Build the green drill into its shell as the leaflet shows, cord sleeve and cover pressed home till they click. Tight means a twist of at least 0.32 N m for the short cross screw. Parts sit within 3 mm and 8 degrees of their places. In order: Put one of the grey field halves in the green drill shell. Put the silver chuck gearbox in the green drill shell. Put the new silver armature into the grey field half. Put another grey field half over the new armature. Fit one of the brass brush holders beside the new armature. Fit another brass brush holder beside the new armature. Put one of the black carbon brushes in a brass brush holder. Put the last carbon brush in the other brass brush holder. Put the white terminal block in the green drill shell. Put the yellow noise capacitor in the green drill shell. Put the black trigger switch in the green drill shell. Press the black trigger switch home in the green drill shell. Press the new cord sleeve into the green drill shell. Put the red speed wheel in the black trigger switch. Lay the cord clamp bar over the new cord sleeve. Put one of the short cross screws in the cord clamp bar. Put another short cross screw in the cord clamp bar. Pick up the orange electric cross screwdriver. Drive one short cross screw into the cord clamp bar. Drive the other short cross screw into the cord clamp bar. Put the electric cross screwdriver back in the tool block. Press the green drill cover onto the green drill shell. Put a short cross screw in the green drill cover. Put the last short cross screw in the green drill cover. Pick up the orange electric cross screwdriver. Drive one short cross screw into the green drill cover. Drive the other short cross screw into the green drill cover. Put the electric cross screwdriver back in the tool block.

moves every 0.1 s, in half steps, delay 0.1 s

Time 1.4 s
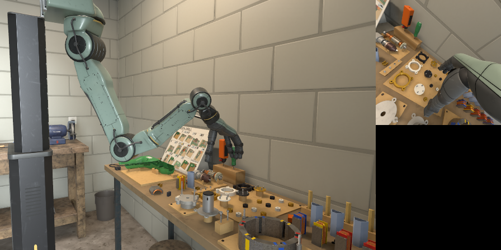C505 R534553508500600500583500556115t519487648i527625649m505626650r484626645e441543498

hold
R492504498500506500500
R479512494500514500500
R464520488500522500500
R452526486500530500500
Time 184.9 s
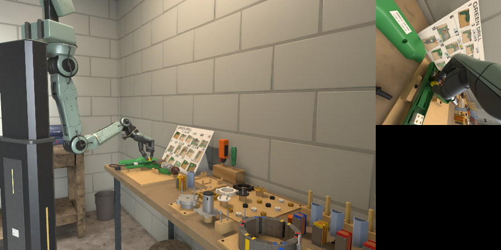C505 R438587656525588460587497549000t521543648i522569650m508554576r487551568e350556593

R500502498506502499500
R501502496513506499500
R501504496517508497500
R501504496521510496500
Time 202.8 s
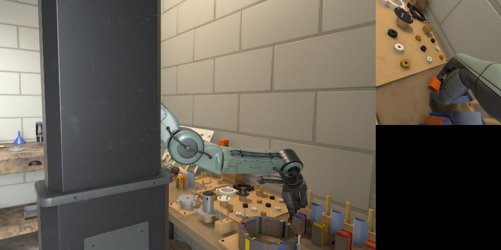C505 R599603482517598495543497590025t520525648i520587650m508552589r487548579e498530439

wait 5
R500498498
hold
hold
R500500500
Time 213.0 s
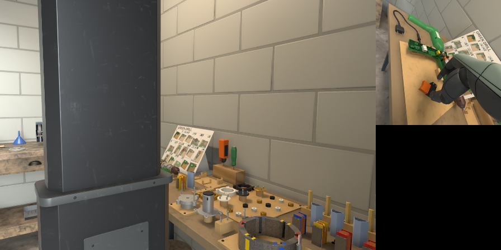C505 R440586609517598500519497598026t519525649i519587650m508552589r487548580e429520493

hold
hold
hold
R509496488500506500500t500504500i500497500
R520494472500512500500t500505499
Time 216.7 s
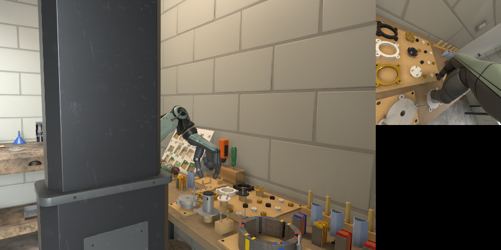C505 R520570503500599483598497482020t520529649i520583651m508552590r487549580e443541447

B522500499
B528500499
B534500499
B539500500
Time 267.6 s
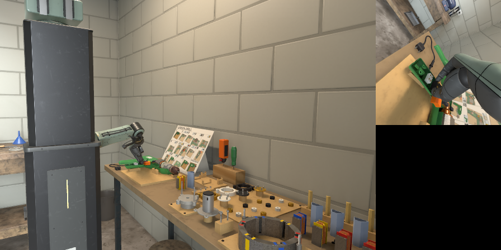C505 R426590647532591527446494584012t519535648i521578651m508554576r486552568e364543552

hold
Rt501494500i499504499
Rt501494500
Rt502493501
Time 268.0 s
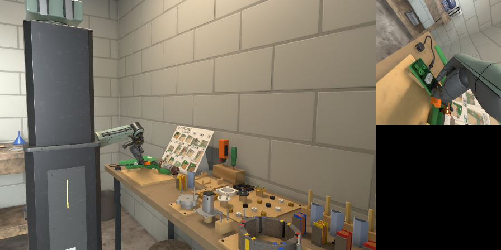C505 R426590647532591527446494584015t519533648i520580650m508554576r486552568e364543552

Ri500501500m500500501r500500501
Rt500501500m500499506r500498505
Rm500499506r500498505
Rm500499505r500498505
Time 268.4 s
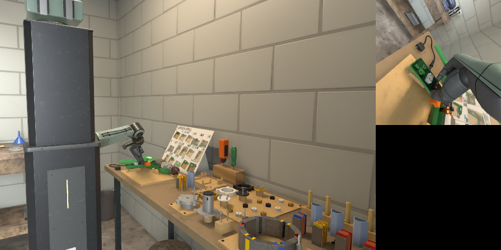C505 R426591647532591527446494584020t520528649i520582650m508553579r487551571e364543552

Rr500499503
Rm500499504r500499504
Rm500499504r500499504
Rm500499504r500499504
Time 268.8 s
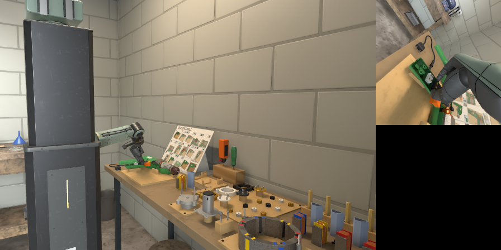C505 R427591647532591527446494584018t520530648i520582650m508552584r487549576e364543552

R500494500m500500503
R500484500m500500503r500500502
R495472505m499501502
R487462514m499501502
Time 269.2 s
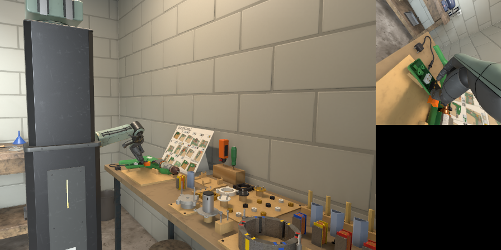C505 R426588647532591527446494584018t520530648i520582650m508551588r487548579e364543552

R476460526
R466466538
R466474538
R474482527
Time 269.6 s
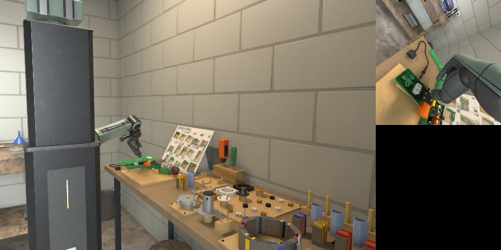C505 R420580653532591527446494584018t520530648i520582650m508552589r487548580e364542553

R487490514
R495496503
hold
hold
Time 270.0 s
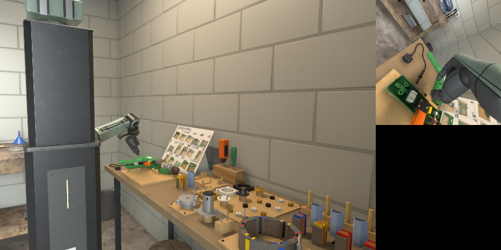C505 R418578656532591527446494584018t520530648i520582650m508552590r487548580e364542554

hold
Rt500499501i500502501
Rt500490502i499513502
Rt499475503i498527502
Rt500465500i500532499
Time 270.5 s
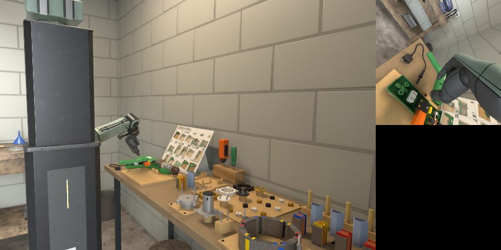C505 R418578656532591527446494584028t520524650i520590652m508552590r487548580e364542554

Rt500468497i500529496
hold
hold
hold
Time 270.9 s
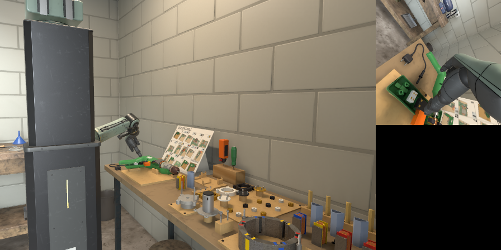C505 R418578656532591527446494584081t519489648i519624649m507552590r487548580e364542554

hold
B502500500
B509500500
B519500500
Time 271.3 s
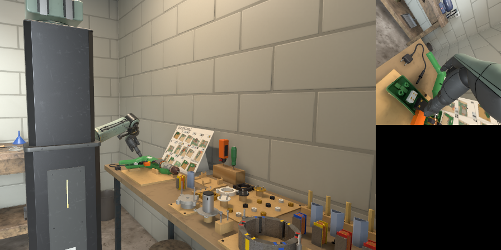C505 R418578656531591527446494584082t519487648i519625648m507552590r487548580e364542554

B529500499
B538500499
B545500499
B551500500
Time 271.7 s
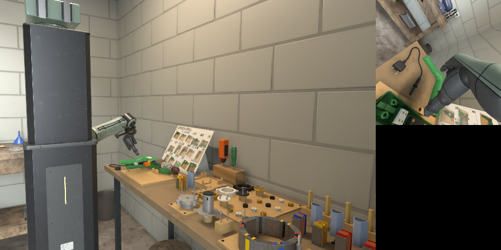C505 R410578668531591527446493584082t519487648i519625648m507552590r487548580e357542564

B555500500
B558500499
B558500499
B557500499
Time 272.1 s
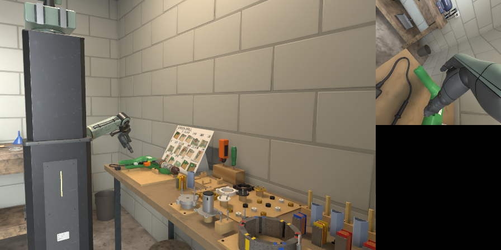C505 R396578688532591527446494584082t519487648i519625648m507552590r487548580e344542584

B555500499
B550500499
B543500500
B536500500
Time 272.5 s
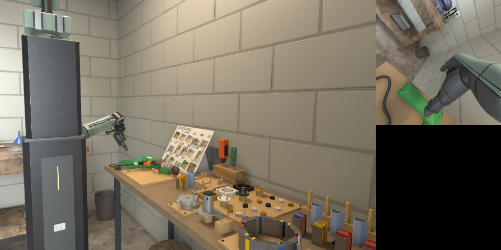C505 R383578708532591527446494584082t519487648i519625648m507552590r487548580e330542604

B528500500
B518500500
B508500500
R503498496
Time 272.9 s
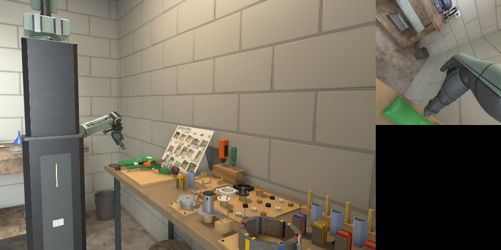C505 R377578717532591527446494584082t519487648i519625648m507553590r487548580e323542615

hold
hold
hold
hold
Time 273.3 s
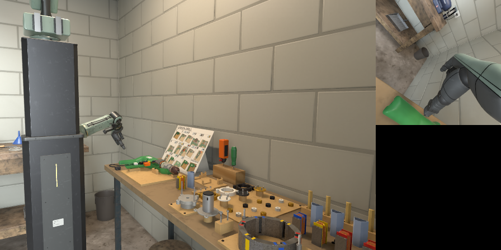C505 R378578716532591527446494584082t519487648i519625648m507552590r487548580e323542615

hold
hold
R504500493500510502500t500505501i500499500
R506502489500522502500t500509501i500496501
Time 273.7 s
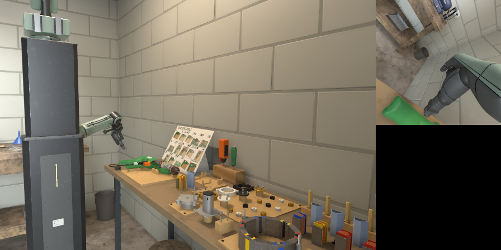C505 R378578716532591527447494585082t519487648i519625648m507553590r487548580e323542615

R509502486498530502500t500511501i500493502
R510502484497534504500t500511500i500491501
R512504482499536504500t500510500i500489501
R514504482499536504500t500510500i500490500
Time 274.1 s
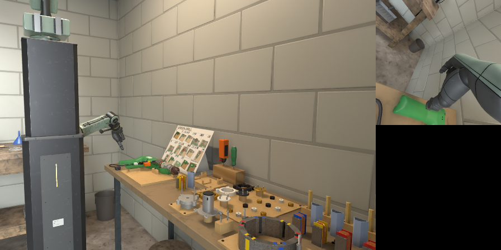C505 R380579713534592517469494595063t520501649i519615650m507553590r487548580e320543612

R512504482497534504500t500509498i500490500
R512502482499534504500t500510492i500490497
R512502482499536504500t501511484i500490492
R512502480499536504500t502510483i501491487
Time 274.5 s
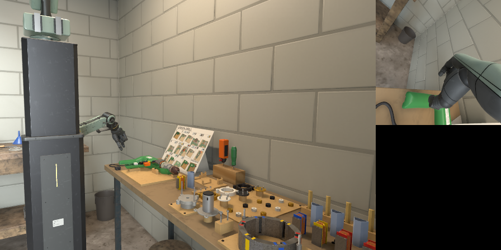C505 R383580708534594507496494600043t520515644i520601649m507552590r487548580e316544609

R514504481499536504500t502506488i502491484
R514504482499536504500t501506494i502491488
R514504482501536504500t501507498i502491494
R512504482501536504500t500510500i501491499
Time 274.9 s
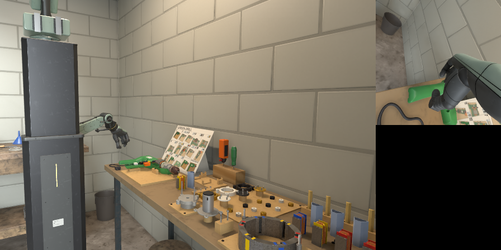C505 R386581704531595497524495597026t522525629i522588631m507552590r487548580e315544607

R512502482501536504500i501490500
R514502481501534504500i501489500
R514504481501534504500t500504500i501495500
R514504481501536504500t500506500i501495500
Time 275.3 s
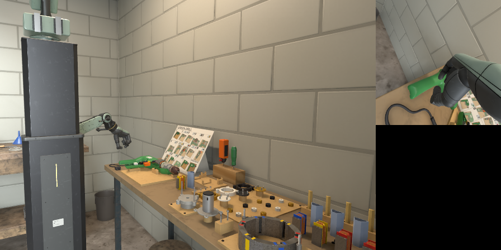C505 R389582699526596491549495587011t522534629i523576631m507552590r487548580e314544607

R514502481501536504500t500503500i500499500
R512504480501536504500t500498498i500495498m500500499r500500499
R514504481502536502500t500497500i500498500m501500500r500500501
R514504481504536503500t500501500r500500501
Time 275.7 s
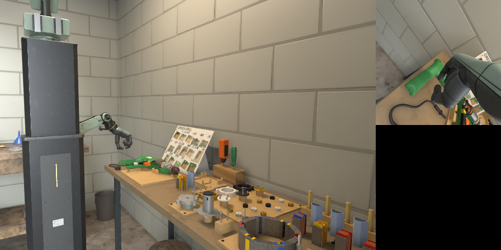C505 R392582694519597486572496569007t522536628i524572630m508552589r487549579e315544608

R514502481504536503500t500504501m500500501
R514502481504536503500t500505500
R514502481504534503500t500502499i500498499m499500500r500500499
R514504481502534502500t501505497i501494497m500500497r500500497
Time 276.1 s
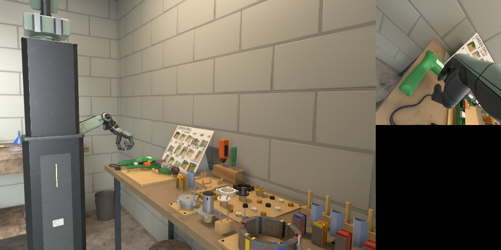C505 R395583690512598485588496547004t522539629i524572631m508552590r487548580e316543610

R513504478502536502500t500501500i500501500m500501500r500500499
R513504478504536501500i500502501m500500501
R514504481504536501500
R514504481504536501500r500500501
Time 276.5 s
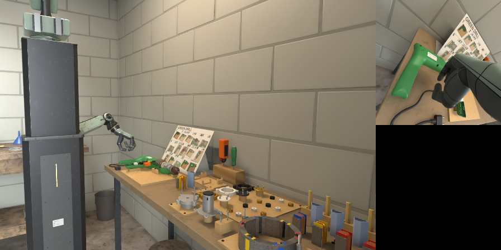C505 R397584685507599485598496521002t522541629i524571631m508553590r487548579e317543612

R515502479504536501500
R515502479504534501500
R513504478504534501500
R513504478504536501500
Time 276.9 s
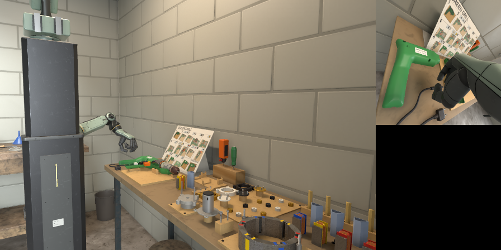C505 R400585681502599488600497493002t522541629i524572631m508552590r487548580e320543615

R512504480504536499500
R512502480502536498500
R513504478502536498500
R513502478504536499500
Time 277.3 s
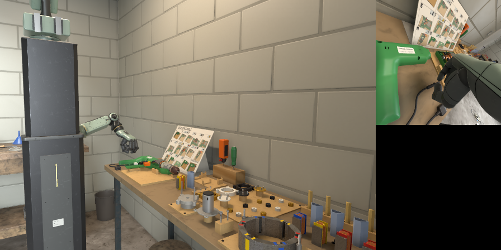C505 R403586676500600491594497466002t522541629i524572631m508552590r487548580e323542618

R513502478504534499500
R513504478504534499500
R513504478502536498500
R513502478503536496500
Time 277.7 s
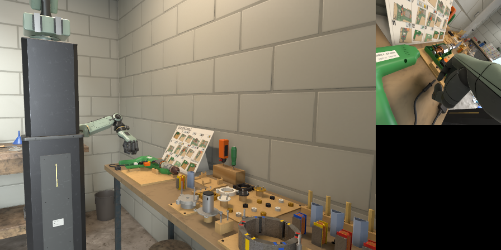C505 R406587671499600495581498441002t522541629i524572631m508552590r487548580e326541621

R513504478503536496500
R512504480503534496500
R510502482502530498500
R507502485502524498500
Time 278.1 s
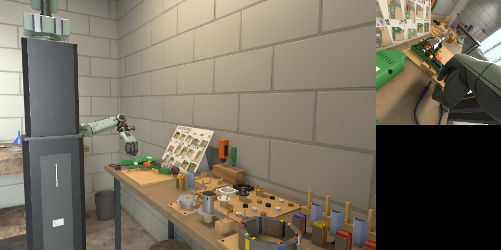C505 R409587667500600498562498422002t522541629i524572631m508552590r487548580e330540624

R506500493500514498500
R502500498
hold
hold
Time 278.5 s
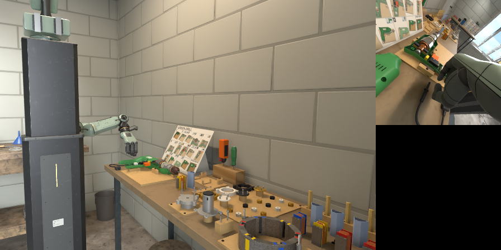C505 R410588665501600498555498417002t522541629i524572631m508552590r487548580e332539625

hold
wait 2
R498514500
R498530500502500500500
R498542502
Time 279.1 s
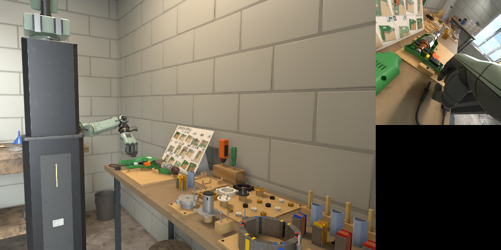C505 R410590665501600498555498417002t522541629i524572631m508552590r487548580e332539625

R498550502
R500550502
R500546500
R500536500
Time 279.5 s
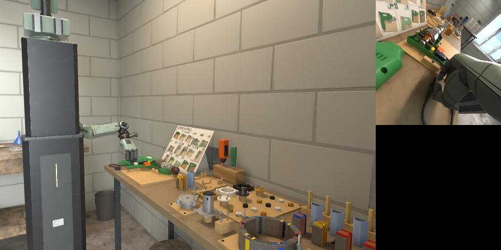C505 R409600666501600499555499417002t522541629i524572631m508552590r487548580e331539625

R500524500
R500510500
hold
hold
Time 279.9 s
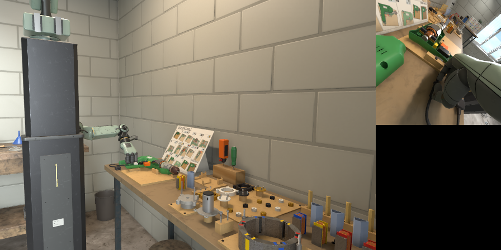C505 R409605666501600499555499417002t522541629i524572631m508552590r487548580e332539625

hold
R500502500
hold
hold
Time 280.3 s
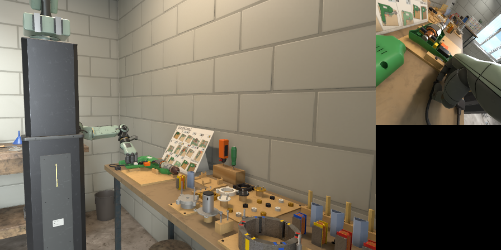C505 R409605666501600499555499417002t522541628i524572631m508552590r487548580e332539625

Rt500501500i500498500
Rt500505500i500495500
hold
Ri501495500
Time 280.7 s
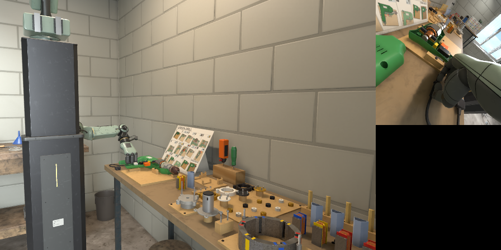C505 R409605666501600499555499417000t522544628i524569631m508552590r487548580e332539625

Rt500503501i501495500
hold
Rt500503501i500500499
Rt500502498i500495497m500500499
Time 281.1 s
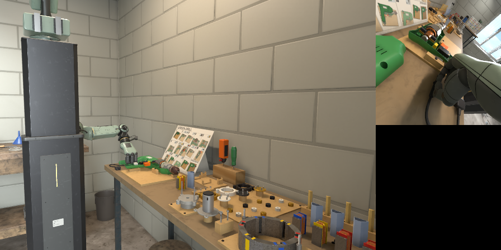C505 R409605666501600499555499417000t522547629i525565632m508552590r487548580e332539625

Rt501510493i502488492m500500497r500500497
Rt503517489i504481488m500500496r500500496
Rt504520487i505480486m500500496
Rm500500496r500500497
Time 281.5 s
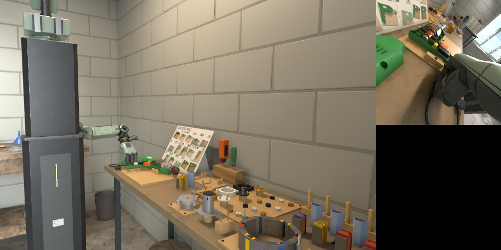C505 R409605666501600499555499417000t522547628i525565631m508552586r487549577e331539625

Ri505480486m500500496r500500497
Rm500500496r500500497
Rm500500496r500501497
R500498500m500500496r500501497
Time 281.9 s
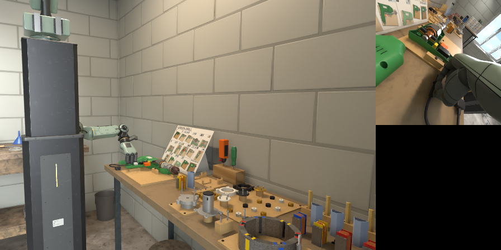C505 R409605666501600499555499417000t522547628i525565631m508552581r487549573e331539625

R500488500
R500474500m500501497r500501497
R502462500500494500500
R504452501500488500500
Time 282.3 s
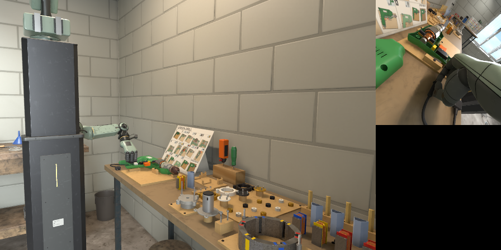C505 R409601666501600499556499417000t522547629i525564631m508553577r487550569e331539625

R506444499500478500500t503521487m500501499r500501498
R510436500500468500500
R512434500500462500500
R512434502500462500500
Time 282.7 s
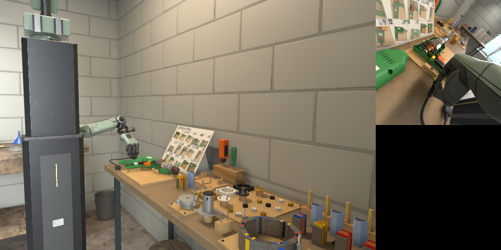C505 R411588666501600499571499430000t522547629i525565631m508554576r487551567e329540622

R510434502498462500500
R510434500498464500500
R513436499500464500500
R511438496500462500500
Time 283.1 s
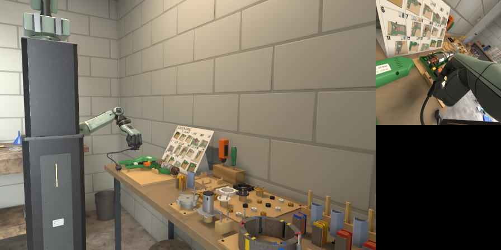C505 R414573666501600499588498453000t522547629i525565631m508554576r487551567e327541618

R510440492500462500500
R508444489500464500500
R509446486500464500500
R510446484500462500500
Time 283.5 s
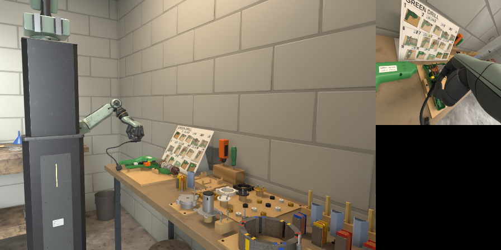C505 R416560664502600500598498480000t522547629i525565631m508554576r487551567e326542616

R508448483502462500500
R508448481500464500500
R508448479500464500500
R508452479500462500500
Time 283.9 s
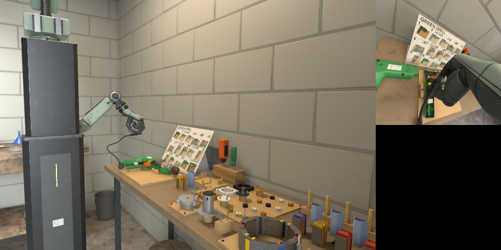C505 R418548660502600500600498509000t522547629i525564631m508554576r487551567e328542614

R514460472500462502500
R518466465500464502500
R524476456500464500500
R527494448500464500500
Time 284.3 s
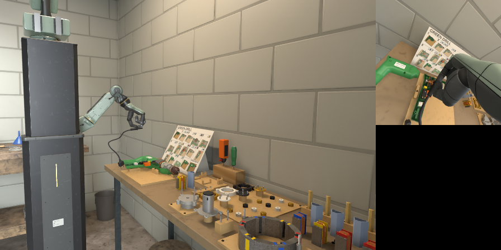C505 R421540654502600501593498537000t522547629i525564631m508554576r487551567e334541613

R526524454500470500500
R520554465500480500500
R508580481500490502500
R499594494
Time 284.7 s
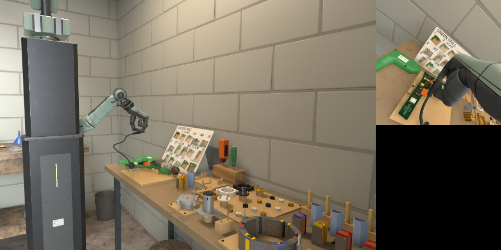C505 R426547644501600501584498555000t522547629i525564631m508554576r487551567e336541608

R488598498
R479594494
R470584488498500502500
R462574484497498505500
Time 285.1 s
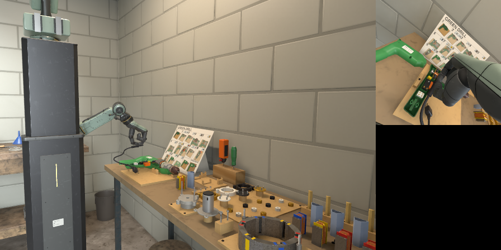C505 R423568643500600501583499556000t522547629i525565631m508554576r487551567e324543605

R459560481494496507500
R457548479492496511500
R459540479491496512500
R465538480491496512500
